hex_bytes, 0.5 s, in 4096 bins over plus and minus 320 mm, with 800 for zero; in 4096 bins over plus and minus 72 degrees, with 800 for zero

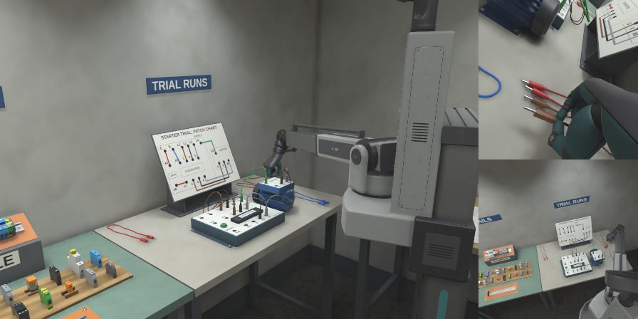R 182 623 1933, 13 99 7, -81 14 -57, 0, tips 17 40 103, 20 52 102, 7 33 76, -8 29 69, -17 31 61. Base. Camera 667, 0 26 97, 100 1 0

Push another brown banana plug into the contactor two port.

7FE7834C68566DC83BFFF800800800800800800800800800800800800800800800800800800
